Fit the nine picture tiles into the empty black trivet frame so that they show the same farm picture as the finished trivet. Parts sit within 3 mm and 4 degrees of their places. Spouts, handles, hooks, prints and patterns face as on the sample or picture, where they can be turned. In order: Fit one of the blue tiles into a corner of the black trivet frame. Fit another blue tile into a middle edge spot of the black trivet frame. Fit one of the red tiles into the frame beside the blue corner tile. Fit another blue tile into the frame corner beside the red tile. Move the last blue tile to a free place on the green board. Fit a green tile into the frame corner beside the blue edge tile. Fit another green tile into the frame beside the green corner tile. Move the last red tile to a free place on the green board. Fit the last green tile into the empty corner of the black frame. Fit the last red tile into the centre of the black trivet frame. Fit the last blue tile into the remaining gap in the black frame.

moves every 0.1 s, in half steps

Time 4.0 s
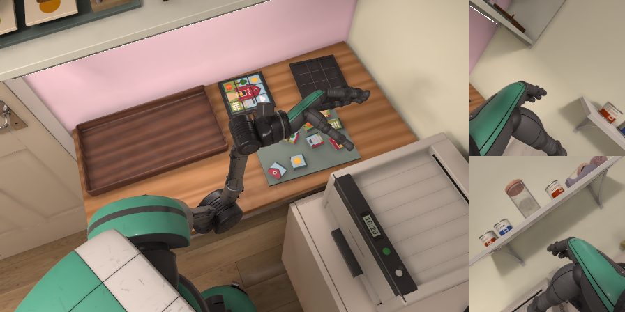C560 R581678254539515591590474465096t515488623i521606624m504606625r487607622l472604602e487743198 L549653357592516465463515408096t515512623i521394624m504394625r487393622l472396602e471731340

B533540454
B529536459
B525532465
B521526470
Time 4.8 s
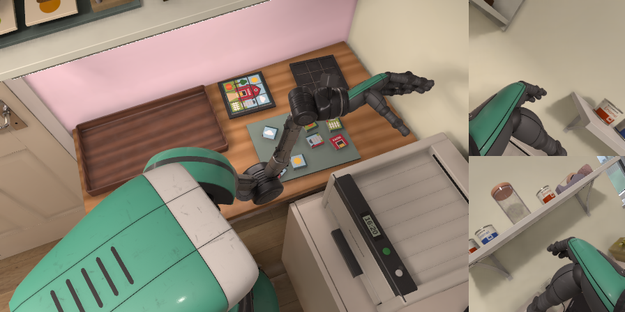C560 R591678256553515583583474451096t515488623i521606624m504606625r487607622l472604602e490743217 L576653363585516450448514416096t515512623i521394624m504394625r487393622l472396602e499731360

hold
hold
hold
hold
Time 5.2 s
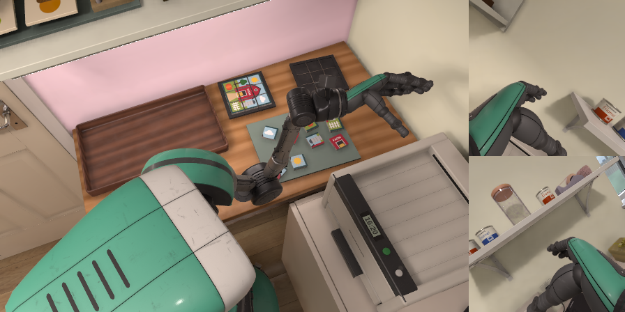C560 R590678256553515583583474451096t515488623i521606624m504606625r487607622l472604602e490743217 L575652362586516451449515416096t515512623i521394624m504394625r487393622l472396602e499731360

hold
hold
hold
hold
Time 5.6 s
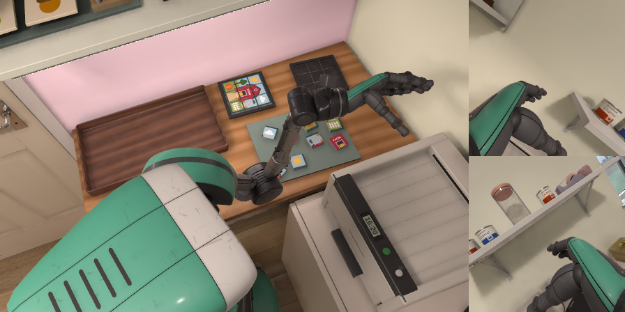C560 R590678256553515583583474451096t515488623i521606624m504606625r487607622l472604602e490743217 L575652362586516451448515416096t515512623i521394624m504394625r487393622l472396602e499731360

B500505498
B501516495
B503529491
B504535489
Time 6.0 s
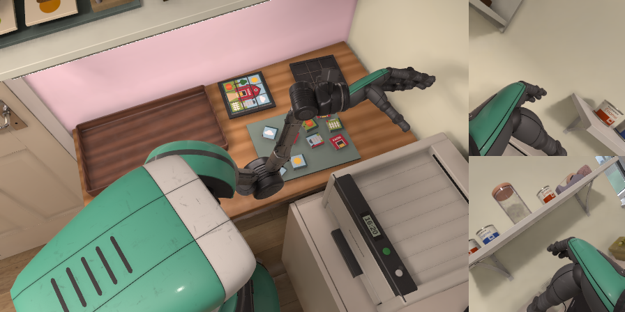C560 R590678260555515582582474450096t515488623i521606624m504606625r487607622l472604602e489743223 L577652367585516449447515417096t515512623i521394624m504394625r487393622l472396602e501731366

B503531490
B501519494
hold
R495498490 L496494488 B500497501
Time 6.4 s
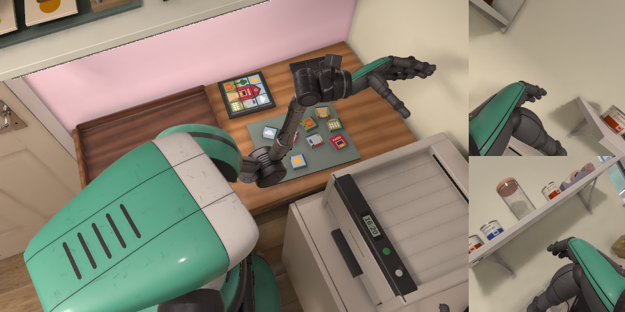C560 R590678265556515581582474449096t515488623i521606624m504606625r487607622l472604602e488743231 L579652372584516448446515417096t515512623i521394624m504394625r487393622l472396602e502731373

B499493504
R499498510 B499491504
hold
hold
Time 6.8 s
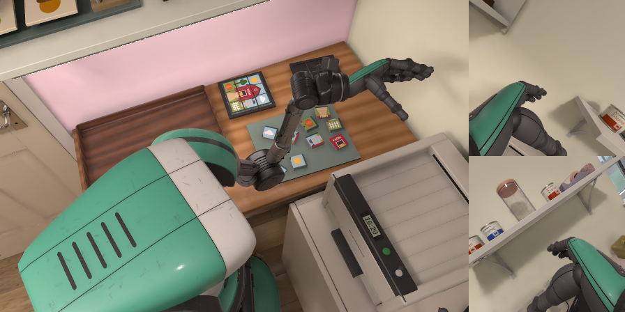C560 R590678264555515582582474449096t515488623i521606624m504606625r487607622l472604602e488743228 L578652371584516449447515417096t515512623i521394624m504394625r487393622l472396602e501731371

hold
hold
hold
hold
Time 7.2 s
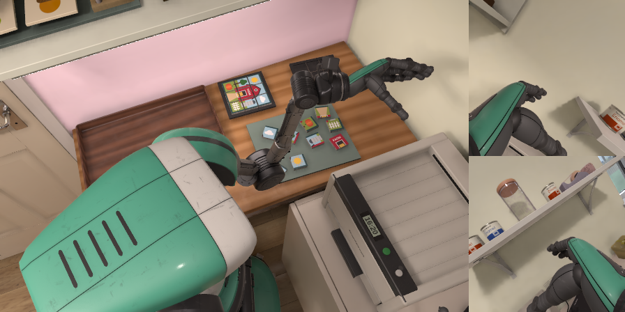C560 R590678265555515582582474449096t515488623i521606624m504606625r487607622l472604602e489743228 L578653372584516449447515417096t515512623i521394624m504394625r487393622l472396602e501731371

hold
hold
hold
hold
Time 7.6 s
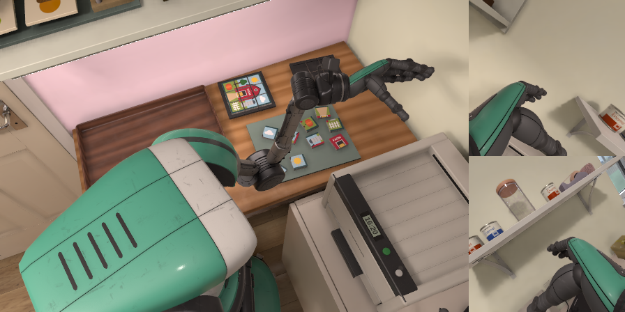C560 R590678265555515582582474449096t515488623i521606624m504606625r487607622l472604602e489743228 L578652371584516449447515417096t515512623i521394624m504394625r487393622l472396602e501731371

hold
hold
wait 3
Li499500500m500505500r500501500
Li497500500m500529496r500518501l500505503
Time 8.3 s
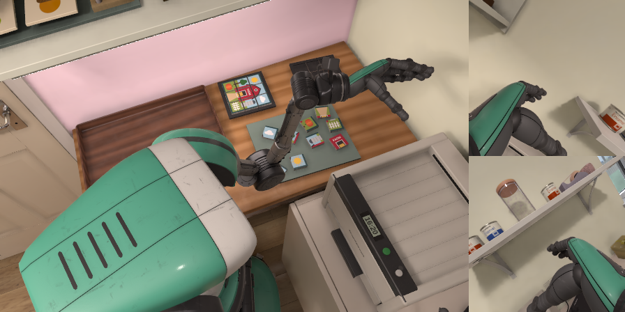C560 R590678265555515582582474449096t515488623i521606624m504606625r487607622l472604602e489743228 L578652372584516449447515417096t515512623i521394624m504397625r487394622l472396602e501731371

Li496500500m501553477r501547490l503533506
Li495500500m502552460r502562461l507560489
Lm502531456r502544450l507557460
Lm501511471r502518457l502530455
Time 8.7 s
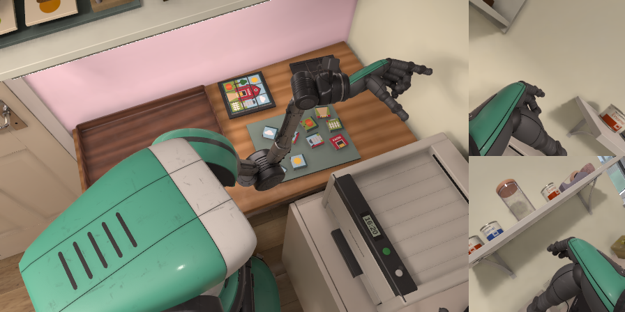C560 R590678265555515582582474449096t515488623i521606624m504606625r487607622l472604602e489743228 L578652372584516449447515417072t515512623i515395624m506455581r489459579l478461580e501731371

Ll501505469
hold
Lr500500498l500500496
Ll500500498
hold
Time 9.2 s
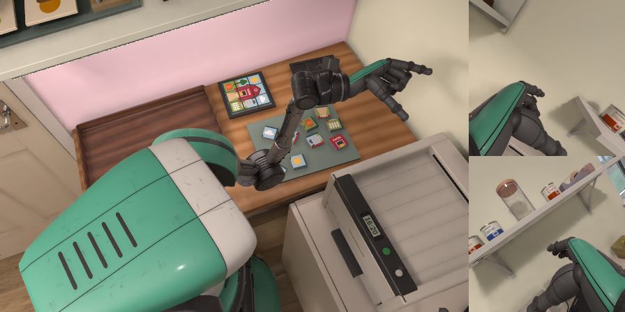C560 R590678265555515582582474449096t515488623i521606624m504606625r487607622l472604602e489743228 L578652372584516449447515417071t515512623i515395624m506457575r490460566l478461560e501731371

hold
L500506500t500495502i500511502l501500500
L499516502t500489502i500517502
L497538508501498504500t500489501i500516501
L496562511502496507500t500488500i500510500
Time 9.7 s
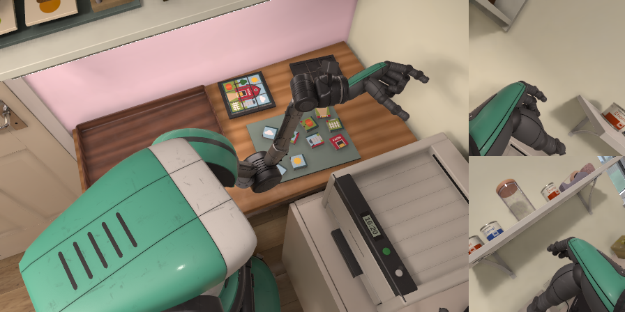C560 R590678265555515582582474449096t515488623i521606624m504606625r487607622l472604602e489743228 L578657372584517449447514416054t515503625i515410626m506457575r490460566l479461560e498734370

L493584519504496508500t500490500i500504500e419540501
L491598526503496510500t500497500i500504500e396538512
L487602531502496511500t500485500i501518498m500500498r500500498l500500498e397532502
L483600534505494510500t500497500i500501500m501500500r500500499l500501500e407526486
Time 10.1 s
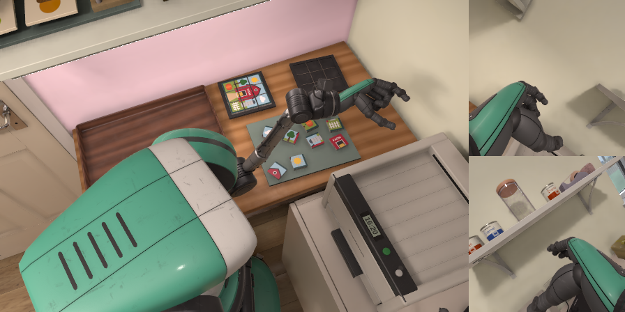C560 R590678265555515582582474449096t515488623i521606624m504606625r487607622l472604602e489743228 L576676377585524452449512415040t515493625i515420625m506457574r490460566l479461559e479742370

L483598536505494510500t500488499i500507499m500500499r500500499l500500499e403516497
L480594538502494511500t500504500i500490501m500500501r500500501l500500501e402504512
L477588541502496511500t500504500i500494500
L474586542502496511500
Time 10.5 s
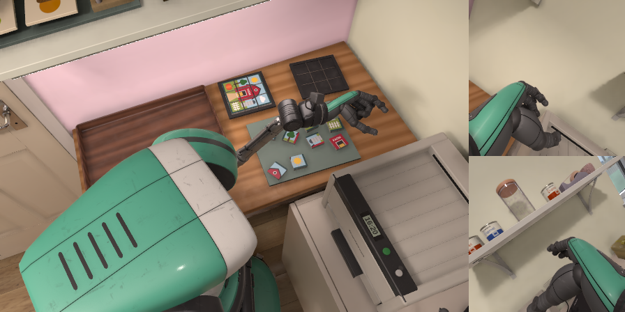C560 R590678265555515582582474449096t515488623i521606624m504606625r487607622l472604602e489743228 L571697386584531456451511414037t515489625i515417626m506457574r490460566l479461559e459744370

L472582543502494511500
L470578542502494511500
L466576543502494511500
L462572546502494511500e439484499
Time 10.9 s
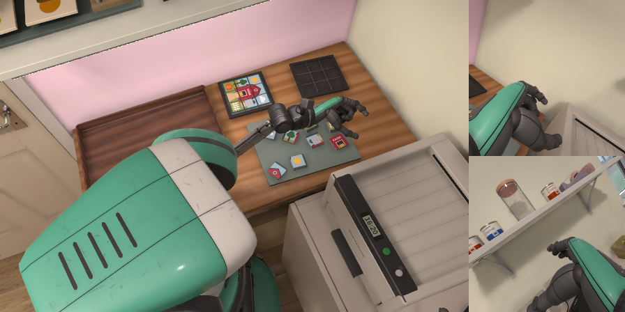C560 R590678265555515582582474449096t515488623i521606624m504606625r487607622l472604602e489743228 L565714395583539460454508412040t515491625i515415625m506457574r490460566l479461559e446743367

L458568547502494511500e429472521
L457564544503494510500e431468522
L455560543503494510500
L450556544502494511500
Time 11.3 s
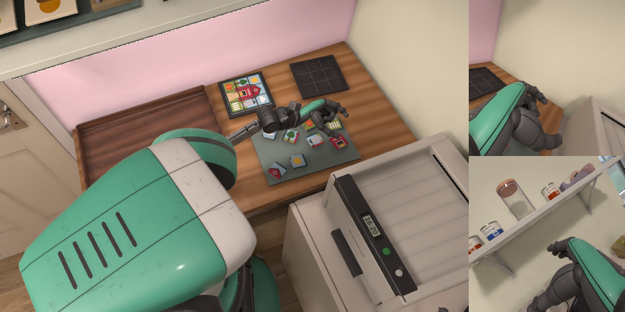C560 R590678265555515582582474449096t515488623i521606624m504606625r487607622l472604602e489743228 L556728405581546465457507410040t515491625i515415625m506457574r490460566l479461559e432737370

L447554541502494511500
L445552540502494511500
L441546540502494511500
L437544539502494511500
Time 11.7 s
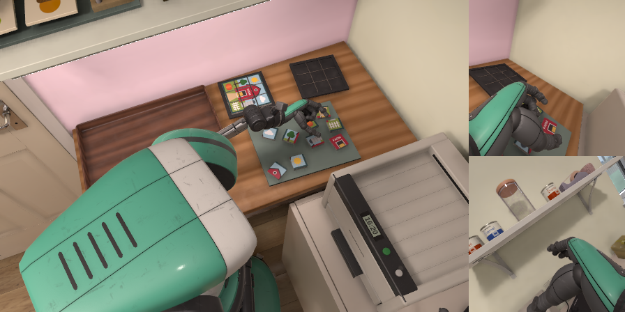C560 R590678265555515582582474449096t515488623i521606624m504606625r487607622l472604602e489743228 L544739414579553469460505408040t515491625i515415625m506457574r490460566l479461559e422731369

L437540535502494511500
L433538533502494511500
L430536530502494511500
L427532527500494511500
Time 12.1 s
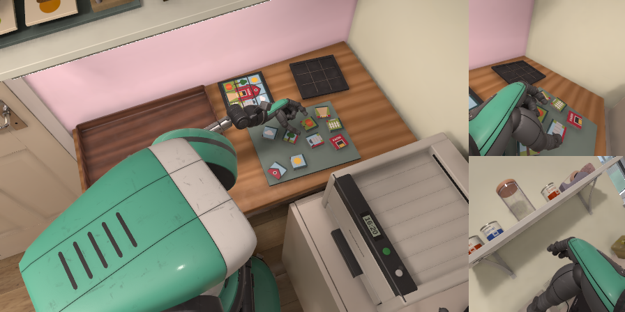C560 R590678265555515582582474449096t515488623i521606624m504606625r487607622l472604602e489743228 L530748421575560473464503407040t515491625i515415625m506457574r490460566l479461559e412724367

L425528524500494511500
L422526521502492511500
L421524519502492511500e464462475
L423522513500494511500e466460475
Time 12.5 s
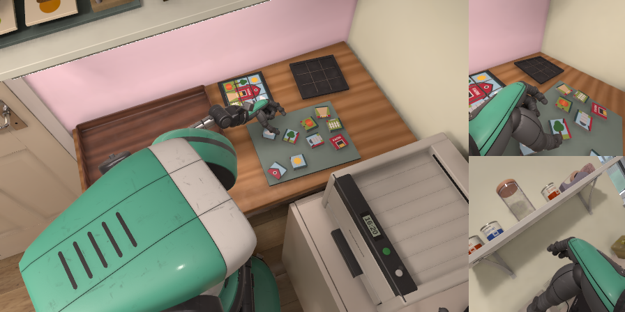C560 R590678265555515582582474449096t515488623i521606624m504606625r487607622l472604602e489743228 L513754426571566478469501405040t515491625i515415625m506457574r490460566l479461559e404716363

L431516509501496509500
L443512505499496508500
L463508504
L482502502501498503500
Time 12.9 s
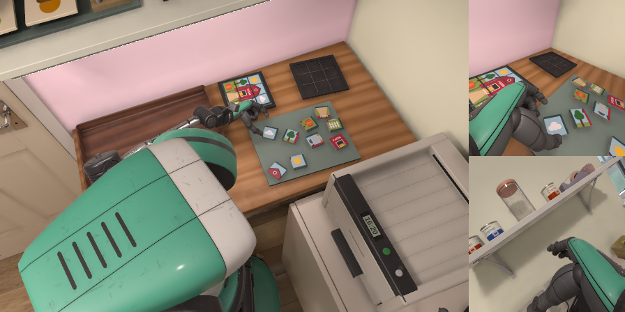C560 R590678265555515582582474449096t515488623i521606624m504606625r487607622l472604602e488743228 L501757428568570479471500404040t515491625i515415625m506457574r490460566l479461559e398708360

L496500501
hold
L501500498
hold
hold
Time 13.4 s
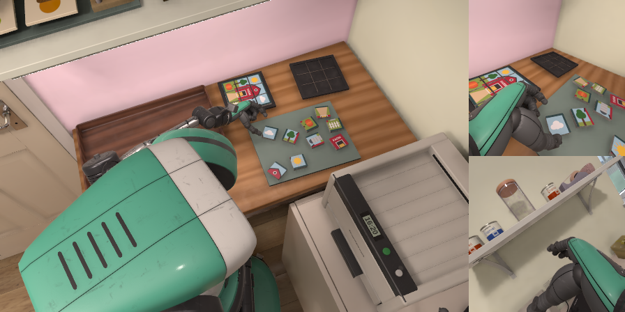C560 R590678265555515582582474449096t515488623i521606624m504606625r487607622l472604602e488743228 L500757428568571480472500404040t515491625i515415625m506457574r490460566l479461559e398708359

L509502499500502500500
L518506496
L525512494497502501500
L526516492497502501500
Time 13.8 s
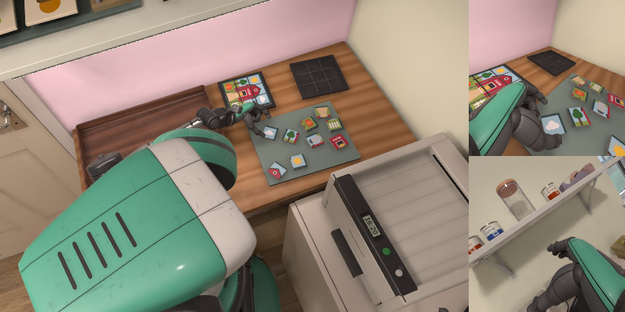C560 R590678265555515582582474449096t515488623i521606624m504606625r487607622l472604602e488743228 L504759427567571479470499404040t515491625i515415625m506457574r490460566l479461559e400711360

L522518493
L515520495500502500500
L507520498
L502518501
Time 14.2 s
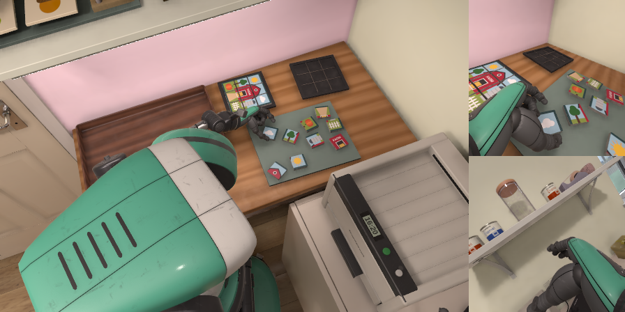C560 R590678265555515582582474449096t515488623i521606624m504606625r487607622l472604602e488743228 L507763426567571478469499405040t515491625i515415625m506457574r490460566l479461559e402714361

L500514500
L500508500
L500504500
hold
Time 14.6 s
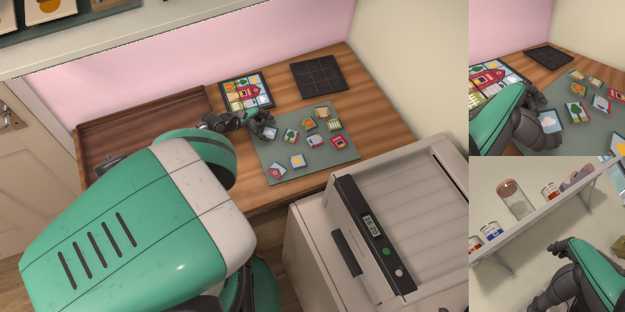C560 R590678265555515582582474449096t515488623i521606624m504606625r487607622l472604602e488743228 L507765426567571478469499405040t515491625i515415625m506457574r490460566l479461559e403715361

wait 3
L500500500
L500502500
L500504500
L500504500
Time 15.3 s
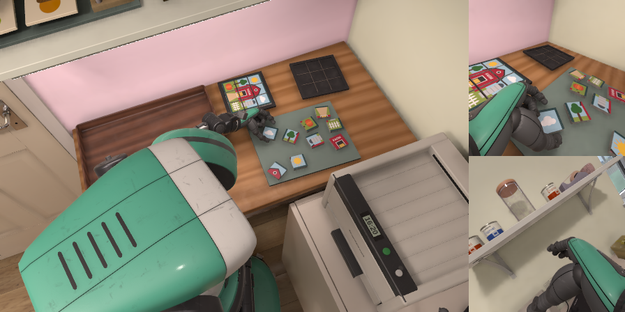C560 R590678265555515582582474449096t515488623i521606624m504606625r487607622l472604602e488743228 L507765426567571478469499405040t515491625i515415625m506457574r490460566l479461559e403715361

hold
L500502500
L500502500
L500504500
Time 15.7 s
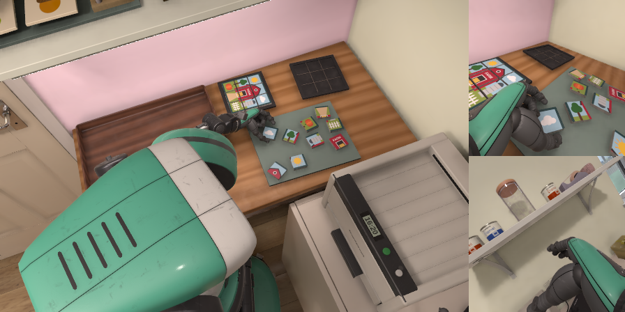C560 R590678265555515582582474449096t515488623i521606624m504606625r487607622l472604602e488743228 L507766426567571478469499405040t515491625i515415625m506457574r490460566l479461559e403715361

hold
L500502500
L500502500
L500504500
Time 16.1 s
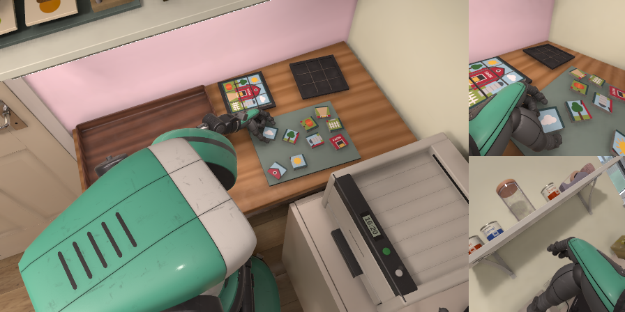C560 R590678265555515582582474449096t515488623i521606624m504606625r487607622l472604602e488743228 L507767426567571478469499405040t515491625i515415625m506457574r490460566l479461559e403715361

hold
L500502500
L500502500
L500504500
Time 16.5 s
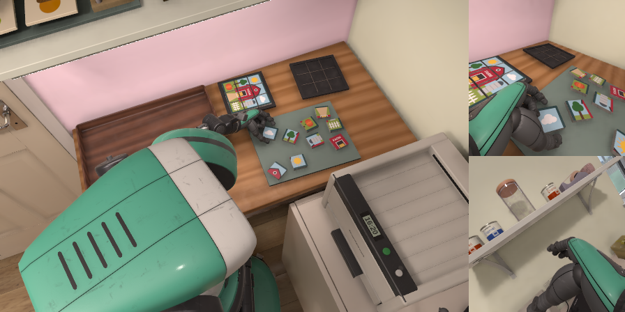C560 R590678265555515582582474449096t515488623i521606624m504606625r487607622l472604602e488743228 L507767426567571478469499405040t515491625i515415625m506457574r490460566l479461559e403715361

hold
L500500500
hold
Lt499500499
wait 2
Lt499500500
Lt500499500i500501500
L499498497t500494500i500505500
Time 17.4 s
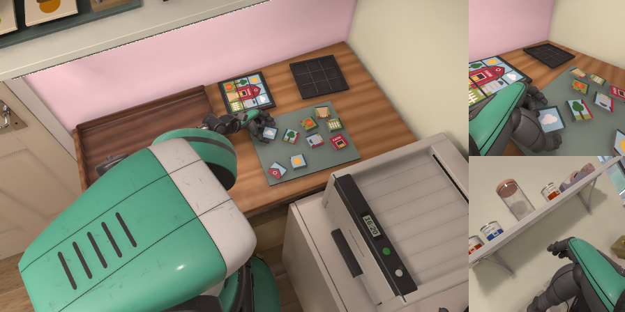C560 R590678265555515582582474449096t515488623i521606624m504606625r487607622l472604602e488743228 L507767426567571478469499405040t515492624i515415625m506457574r490460566l479461559e403715361

L499496497
Li500505500
Lt500496500i500505500
Li500505500
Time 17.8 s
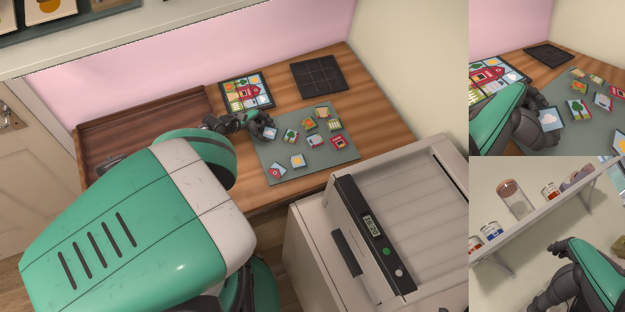C560 R590678265555515582582474449096t515488623i521606624m504606625r487607622l472604602e488743228 L507767426567571478469499405031t515486624i515422625m506457574r490460566l479461559e403715361

Lt500496500i500505500
Lt500501500i500501500
Lt500496500i500504500m500500499
Lt500491500i500509499m500500497r500500497l500499498
Lt501487499i501512498l501500497
Lm500500497r500500497l501499497
L500496500t500486498i501514498m500500497r500500497l501499498
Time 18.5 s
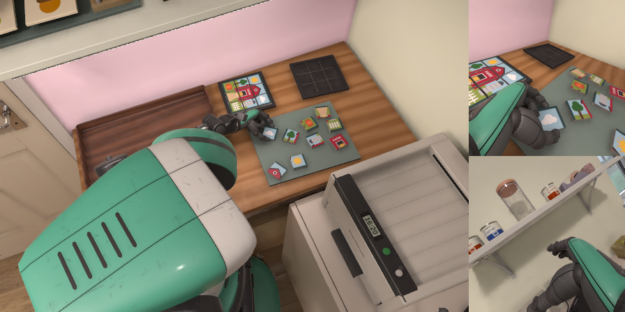C560 R590678265555515582582474449096t515488623i521606624m504606625r487607622l472604602e488743228 L507767426567571478469499405027t516483624i515425625m506457571r490460563l479461557e403715361

L500488500m500500497r500500497l501500498
L502478501m500500497r500500497l500500498
L501470503i502513497m500500497r500500497l500500498
L507466509500498500500t501487498i502511498m500500497l500500498
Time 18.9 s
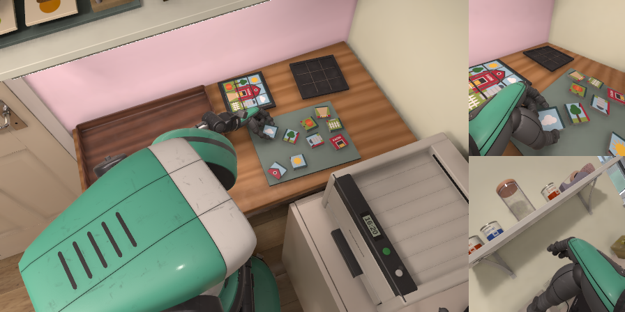C560 R590678265555515582582474449096t515488623i521606624m504606625r487607622l472604602e488743228 L507763426567571478469499405027t515483625i515426626m506456567r490460560l479460554e402714361

L516466521500494500500t501492499i501507499m500500497r500499497l500499498
L532474541500490500500t501490499i501508499l500499498
L547486564500488500500t501489498i501510498m500499498
L558494580500484500500t501487498i501512498r499499499l500499499
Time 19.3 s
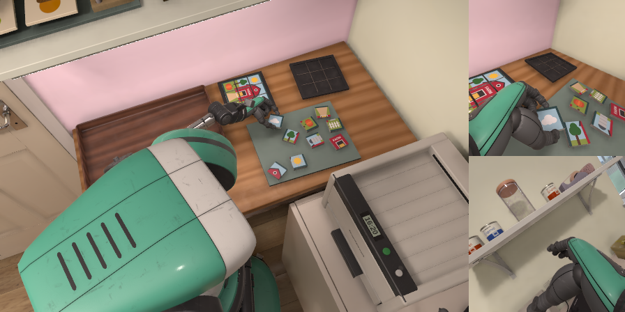C560 R590678265555515582582474449096t515488623i521606624m504606625r487607622l472604602e488743228 L511758432568571481474499403027t515483625i515425626m506456565r490459557l479459552e409721365

L562496588502482501500t501486498i501513498
L566498589502482501500t501485498m500499499r499499499
L566498589500482500500r500498499
L566498589500480500500i502514497
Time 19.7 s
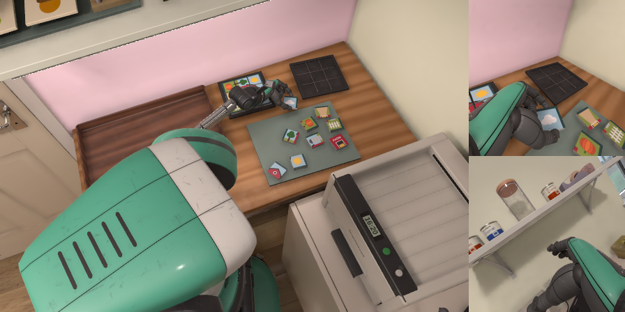C560 R590678265555515582582474449096t515488623i521606624m504606625r487607622l472604602e488743228 L527758453570571490487499401027t515482624i515425626m506455563r490458556l478458551e426731377

L565498591502480501500t502486498
L565500591502480501500
L566500589502480501500e595496555
L566502589502480501500
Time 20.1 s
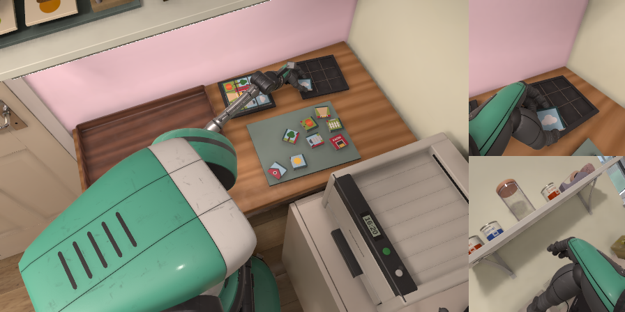C560 R590678265555515582582474449096t515488623i521606624m504606625r487607622l472604602e488743228 L541758473571571500501499400027t515483625i516426625m506455563r490457556l478458551e446733389

L566504589502480501500
L566510589500482500500
L566512589500482500500
L558512580502482501500
